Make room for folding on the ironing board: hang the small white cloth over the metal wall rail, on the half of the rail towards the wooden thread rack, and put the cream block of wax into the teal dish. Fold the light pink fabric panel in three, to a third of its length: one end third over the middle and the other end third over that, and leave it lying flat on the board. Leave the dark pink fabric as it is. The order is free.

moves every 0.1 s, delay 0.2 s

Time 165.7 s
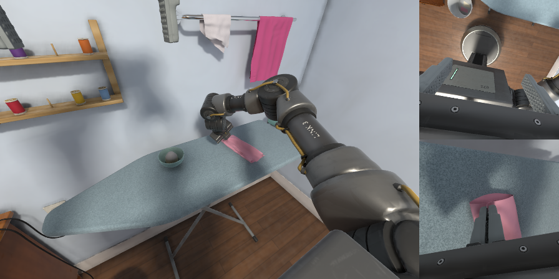C536 R522622424527577557567442547001e549542357 L477504291500600500588500548110e436470236

R498502499503500496500
R497502499503500496500
R498502499502500496514
hold
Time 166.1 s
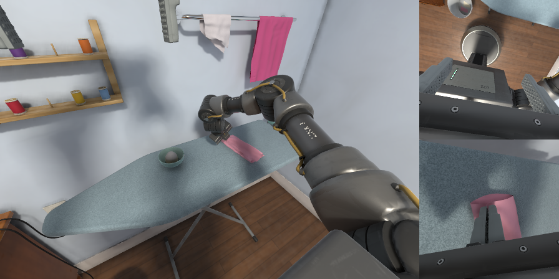C536 R521623423530575559565439545001e547542357 L477504291500600500588500548110e436470236

R500501499501500499500
hold
hold
hold
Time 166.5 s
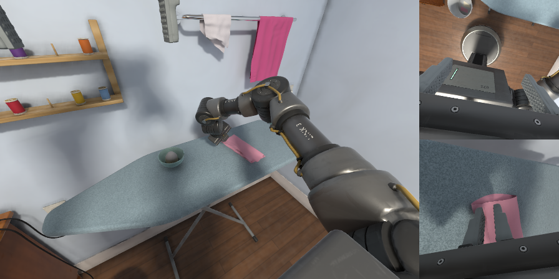C536 R521623423532573560563436544015e545543357 L477504291500600500588500548110e436470236

R498492495
R495484490
R495479487
R498478485499500502508e504480497
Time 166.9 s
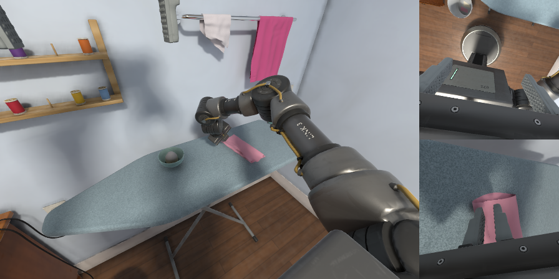C536 R520621421532573560563436544015e545541357 L477504291500600500588500548110e436470236

R507477482497500506500e520471495
R518475480495500510514e541468493
R527472477494499513500e559473491
R530470475493499514509e568478487
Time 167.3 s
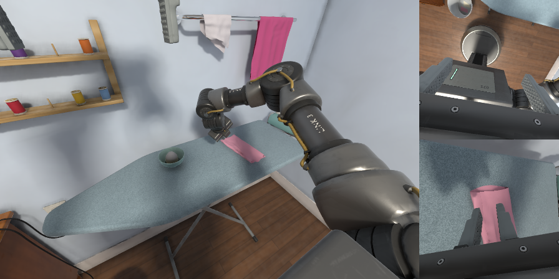C536 R523611414527577558567442546032e554530355 L477504291500600500588500548110e437470236

R531469474492499514500
R530469474492499515509
R529469474493499515500
R530468475493499514509e561493470
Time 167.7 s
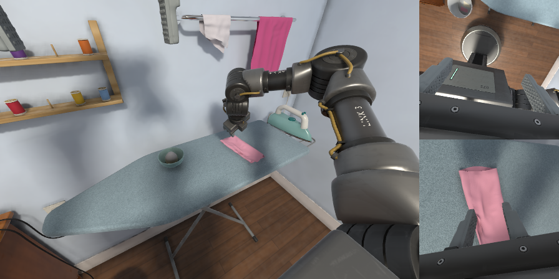C536 R535599404509586550576462552050e582523348 L477504291500600500588500548110e436470236

R531468475492499514500e557495467
R530467474492499515508
R528470475493499514500
R525472478494499513503
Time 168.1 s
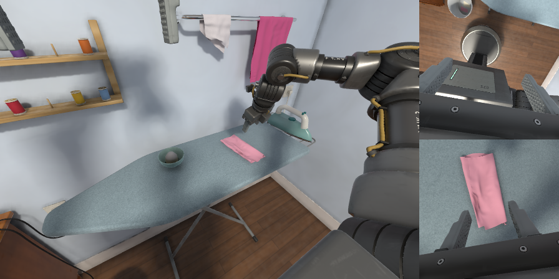C536 R546587395492590543581481556066e601522338 L477504291500600500588500548110e436470236

R519479484495499509500
R513486489496500506500
R506493495
R502497498499500501500
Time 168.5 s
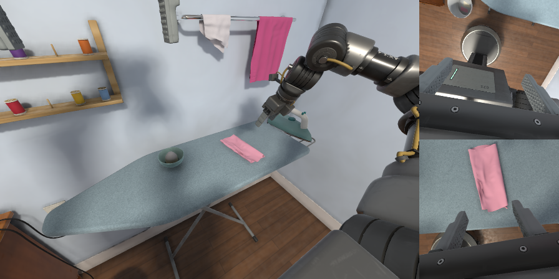C536 R555576386476591535582499558070e618528328 L477504291500600500588500548110e436470236

hold
hold
hold
hold
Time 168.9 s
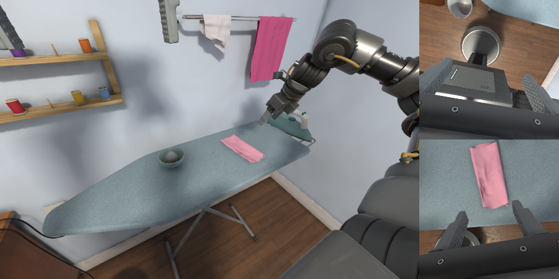C536 R556575385475591534582500558070e619529327 L477504291500600500588500548110e436470236

hold
hold
hold
hold
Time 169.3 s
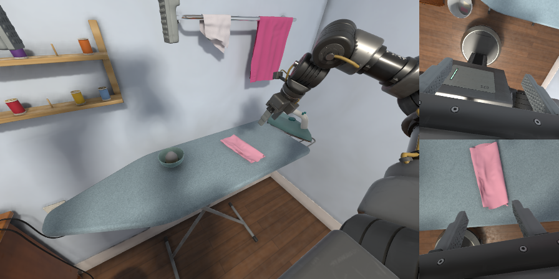C536 R556575385475591534582500558070e619529327 L477504291500600500588500548110e436470236

hold
hold
hold
hold
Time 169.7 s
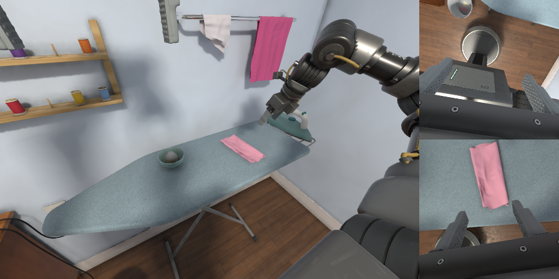C536 R556575385475591534582500558070e619529327 L477504291500600500588500548110e436470236

done
